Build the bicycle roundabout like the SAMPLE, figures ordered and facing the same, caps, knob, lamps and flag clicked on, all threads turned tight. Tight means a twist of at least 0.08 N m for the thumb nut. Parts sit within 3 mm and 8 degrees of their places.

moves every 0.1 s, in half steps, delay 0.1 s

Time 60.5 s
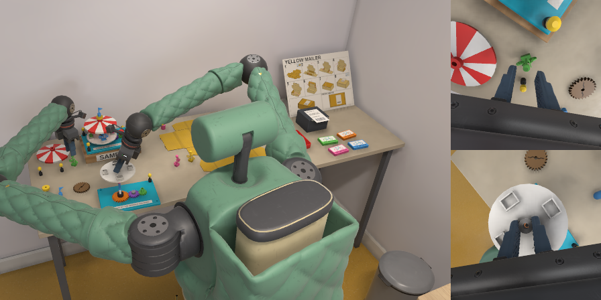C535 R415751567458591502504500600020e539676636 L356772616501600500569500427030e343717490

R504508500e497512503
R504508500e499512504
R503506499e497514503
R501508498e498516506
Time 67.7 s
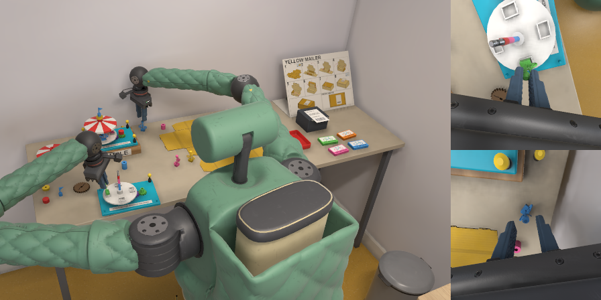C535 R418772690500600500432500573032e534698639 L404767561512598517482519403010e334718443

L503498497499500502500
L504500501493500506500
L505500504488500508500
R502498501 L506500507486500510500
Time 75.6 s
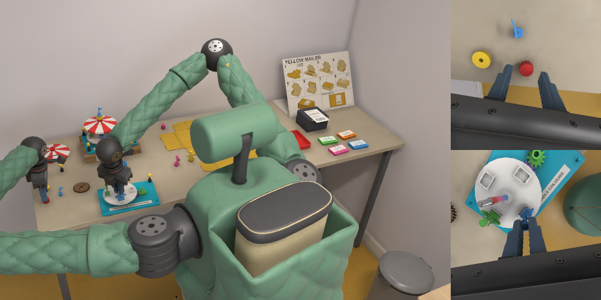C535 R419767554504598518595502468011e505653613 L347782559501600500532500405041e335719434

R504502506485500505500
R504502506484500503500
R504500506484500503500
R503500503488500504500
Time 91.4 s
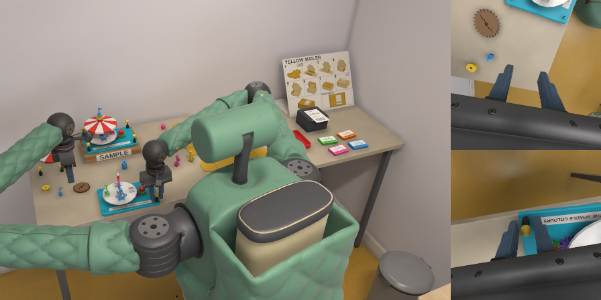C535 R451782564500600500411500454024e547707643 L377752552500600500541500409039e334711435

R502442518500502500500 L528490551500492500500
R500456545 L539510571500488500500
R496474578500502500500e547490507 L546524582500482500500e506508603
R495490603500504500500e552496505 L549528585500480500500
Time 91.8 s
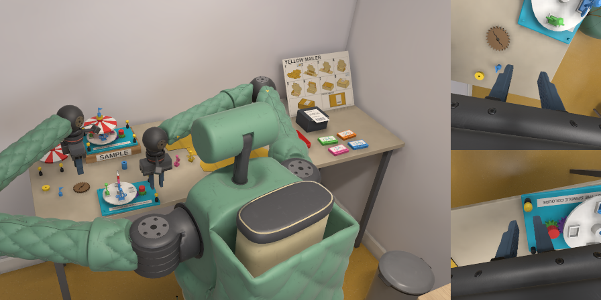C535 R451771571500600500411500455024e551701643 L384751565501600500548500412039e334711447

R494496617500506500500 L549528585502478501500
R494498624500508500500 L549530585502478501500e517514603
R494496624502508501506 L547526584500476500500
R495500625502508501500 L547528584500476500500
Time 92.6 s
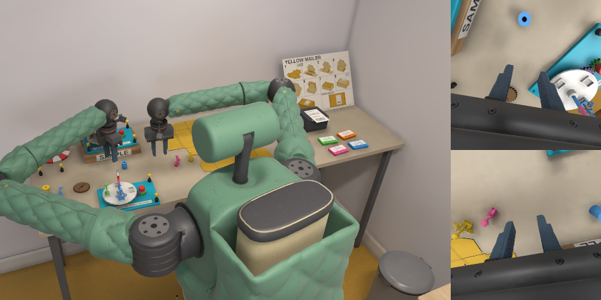C535 R447771624500600500406500465039e571702644 L403765602501600500575499434039e343715489

R493500626500508500500e491508501 L536536567502486501500
R492500621502508501500 L526538544502490501500
R491498621502508501500 L515536523502494501500
R491500619503508499500 L504526506
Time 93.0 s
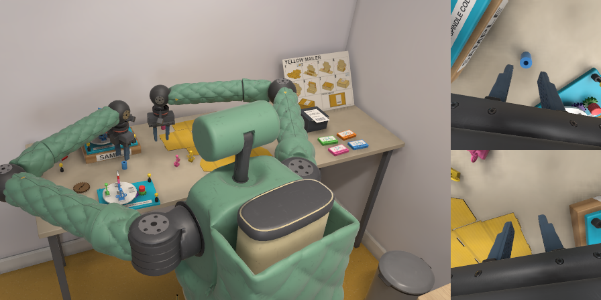C535 R446771652500600499405499470039e572703645 L410774615500600500581500441039e350720503

R491498621503508499500 L498514499
R490498622502506501500
R490500616502506501500
R492504606502506501500e443516498
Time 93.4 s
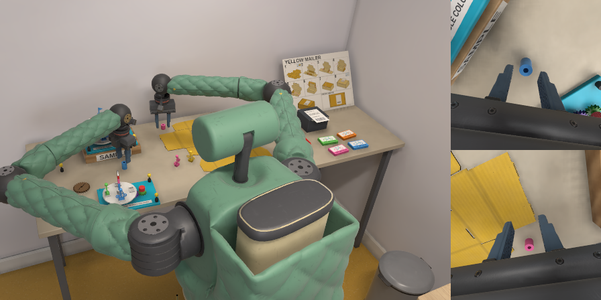C535 R444772679500600499403500475039e567705645 L410777616500600500581500441039e350722505

R491512586e444516496
R494522562502502501500
R495528536
R495522513 L501496498
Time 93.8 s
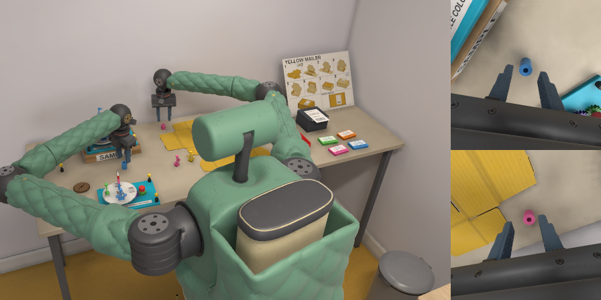C535 R443775696500600499402500478039e559707644 L411778616500600500581500441039e350722504

R497514501
R500506496
hold
hold
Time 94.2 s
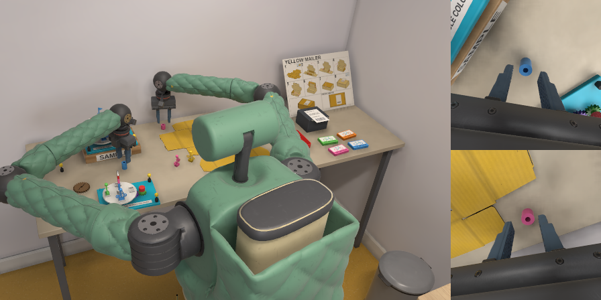C535 R443779697500600500402500478039e558709644 L411777616500600500581500441039e350722504

R501496498
hold
hold
R497496497 L499496497
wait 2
L500498496
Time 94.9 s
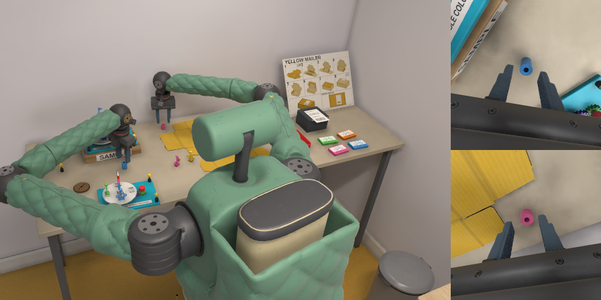C535 R442779697500600500402500478039e558709644 L410777616500600500581500441039e350722504

hold
hold
L501506498
L501518498500498500500
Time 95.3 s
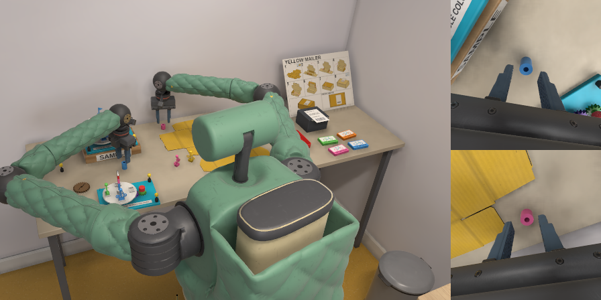C535 R442779697500600500402500478039e558709644 L410777616500600500581500441039e350722504

L501526498
L501526498
L501520498500500500500
L501510498e505508508
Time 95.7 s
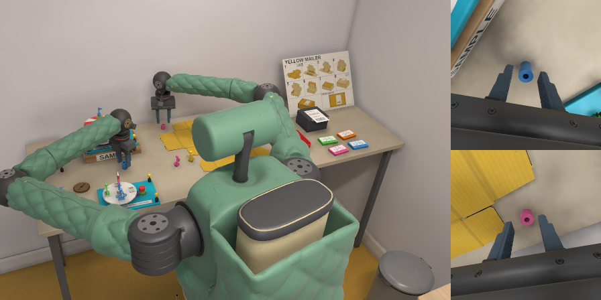C535 R442779697500600500402500478039e558709644 L410784616500600500582500442039e350725504

R501494496 L501502498
hold
L499498497500500500460
hold
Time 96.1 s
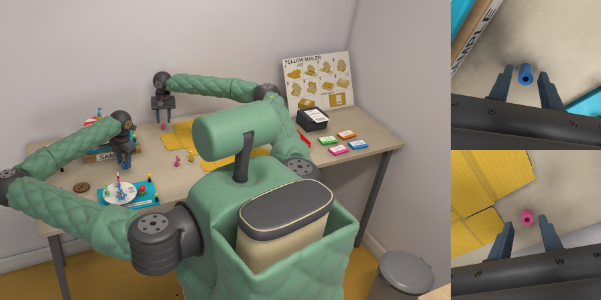C535 R442779697500600500402500478039e558709644 L410785616500600500582500442039e351725504

hold
hold
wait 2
L501496498
L501486496
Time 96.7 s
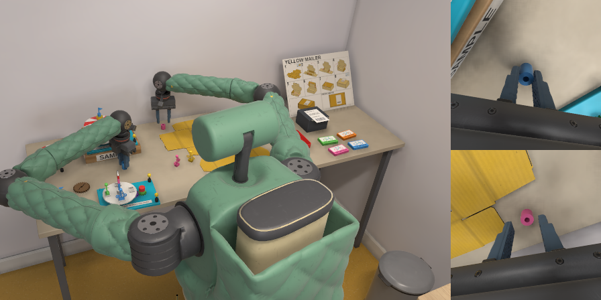C535 R442779697500600500402500478039e558709644 L410785616500600500582500442021e351725504

L500470494
L502450477
L505432459
L506424438e484470470
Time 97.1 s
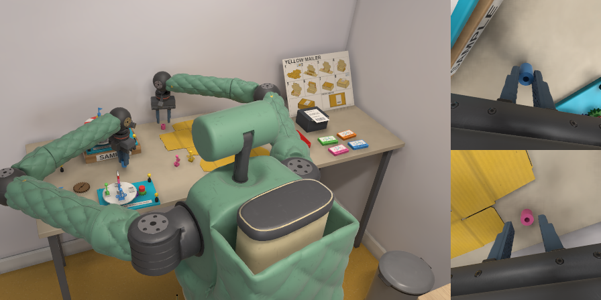C535 R442779697500600500402500478039e558709644 L410779614500600500582500442021e350723503

L509426424e478468457
L510430418
L509432416
L510430418
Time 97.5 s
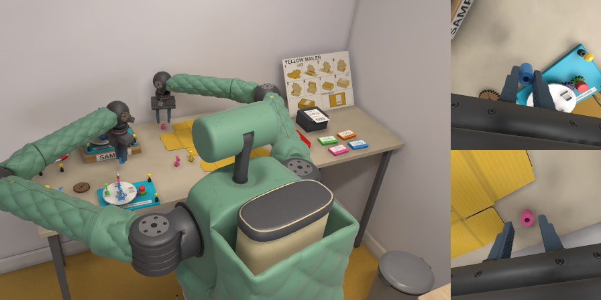C535 R442779697500600500402500478039e558710644 L412764599500600501582501442021e344715492

L510430416
R501498498 L510430418
L512434419e488474457
L511444427e490476460
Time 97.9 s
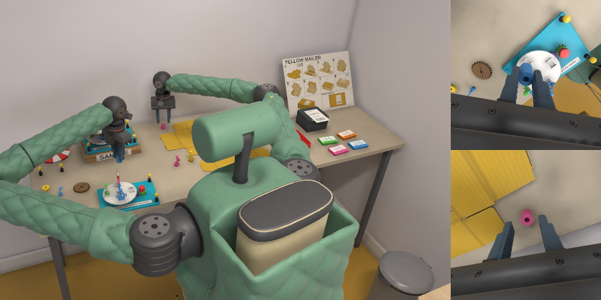C535 R442779697500600500402500478039e558710644 L414749582500600501582501442021e340709481

L508460439e493486467
L506488455
L504512472
L502520488
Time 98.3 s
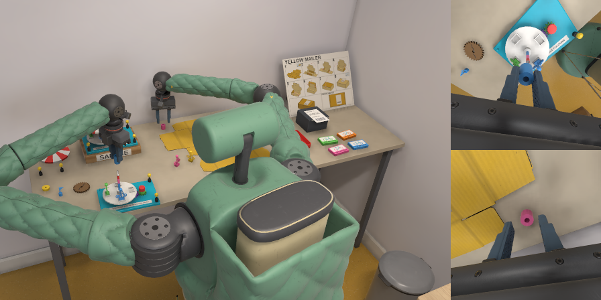C535 R442779697500600500402500478039e557710644 L416741569500600500582500442021e338705471

L502518494
L503510497
L503504499
hold
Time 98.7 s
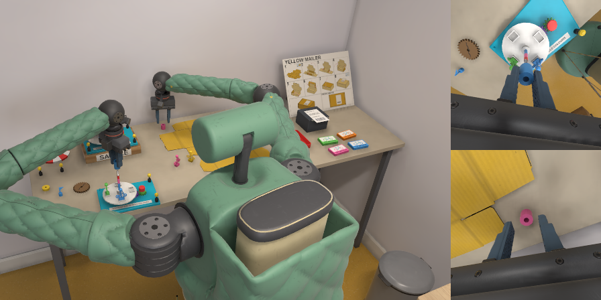C535 R442779697500600500402500478039e557710644 L416746567500600500582500442021e337707470

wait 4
L503498499
hold
hold
hold
L501500498
L501504498
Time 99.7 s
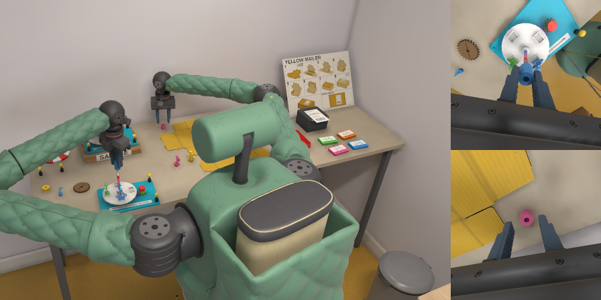C535 R442779697500600500402500478039e557710644 L416746567500600500582500442021e337707470

L501506498
L501508498
L501508498
L501508498
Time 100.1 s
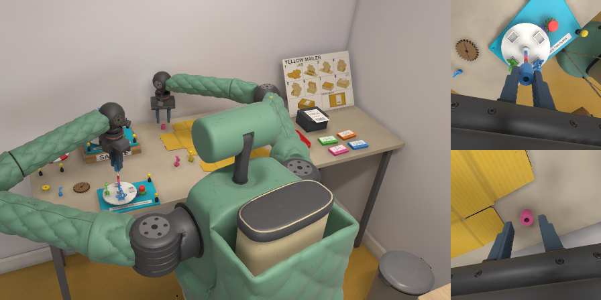C535 R442779697500600500402500478039e557710644 L416748567500600500582500442021e337708470

L503508499
L503508499
L503508499
L501508498
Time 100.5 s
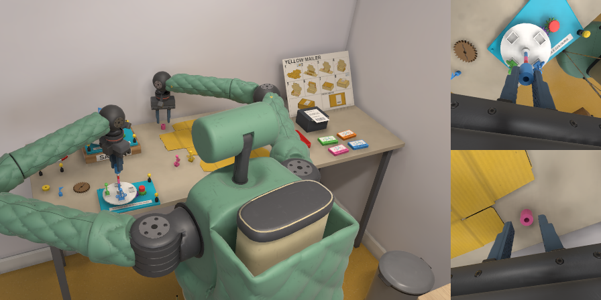C535 R442779697500600500402500478039e557710644 L416750567500600500582500442021e337710470

L501508498
L501508498
L503508499
L503510499
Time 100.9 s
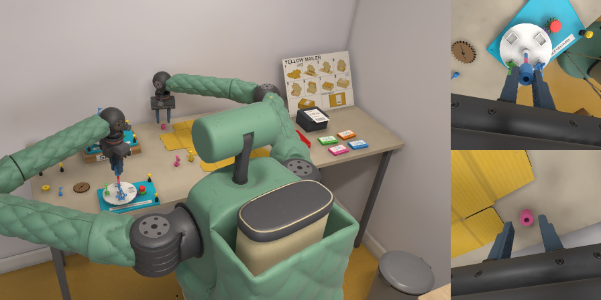C535 R442779697500600500402500478039e557710644 L416753567500600500582500442021e337711469

L503508499
L501506498
L501502498
hold
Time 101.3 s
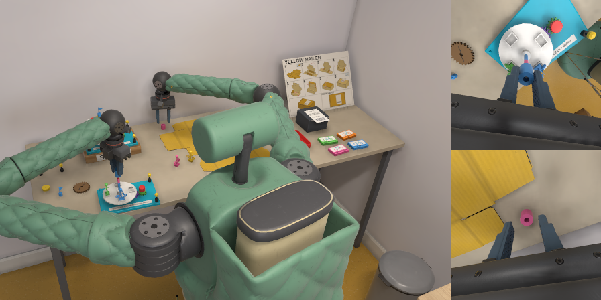C535 R442779697500600500402500478039e557710644 L416755567500600500582500442021e337712469

hold
R500506500 L503510499
R500516500 L503526499
R500524500 L501542498e501520503
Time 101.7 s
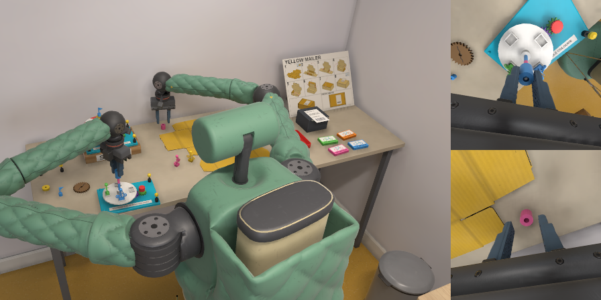C535 R442780697500600500402500478039e557710644 L416757567500600500582500442021e337713469

R500522500 L501550498
R501516498503502499500 L501548498
R501508496503502499461 L503540499
L503528499
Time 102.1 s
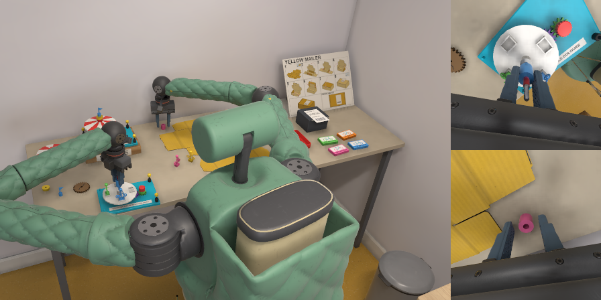C535 R442785698500600501402501479039e556712644 L416768567500600500582500442021e337717469

L503516499500500500511
hold
L501500498
hold
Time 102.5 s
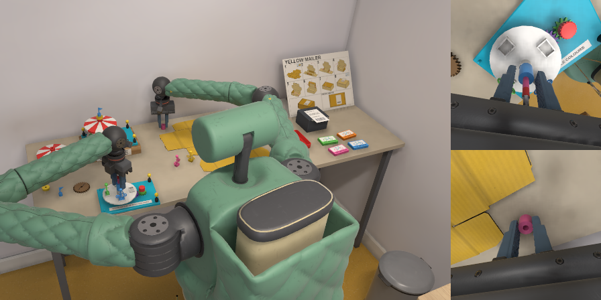C535 R442786697500600501402501479021e556712644 L416772567500600500582500442032e337720469

hold
hold
L503494499
R501484498 L503484499
R500470494 L503470499
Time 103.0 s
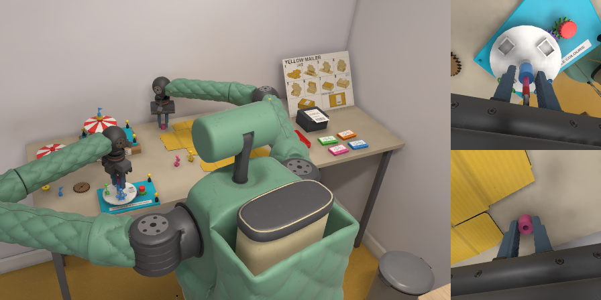C535 R442785697501600501402501479021e556712644 L416771567500600500582500442032e337720468

R496456471 L501444498
R492450443 L501422498
R485450415 L490416503e500460506
R480458394 L476424508
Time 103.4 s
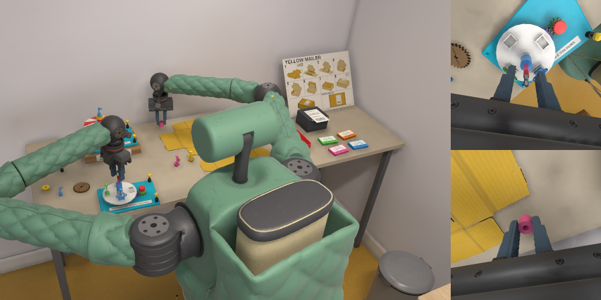C535 R440776689500600501402500479021e558708644 L415758567500600500582500442032e337715469

R479462387e490482498 L449450517
R478464384 L423476528
R475462379 L401498535
R475462379 L391516538
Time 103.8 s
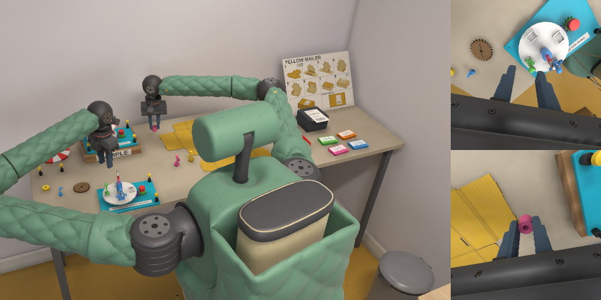C535 R435769664500600501402501479021e560703644 L402749572501600500582499442032e336709466

R478462383 L389526539
R479462381 L388528541e500514500
R478462383 L390526542e500510504
R478462383e458482493 L392526542e506514513
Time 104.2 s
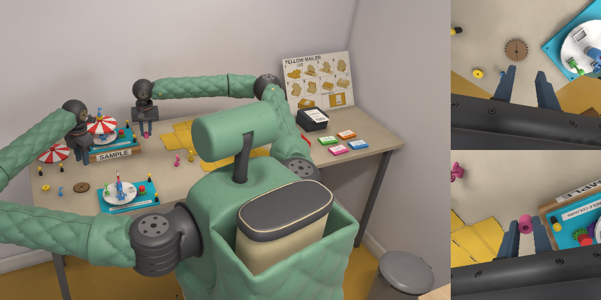C535 R430761639501600501402501479021e557699644 L378755581501600500582499442032e336712462

R479462381e454480491 L390530542e506518519
R478462383e452482490 L390528542e507516526
R479462385e444486489 L393528540e504516536
R479464387e443486487 L395526539e510516540
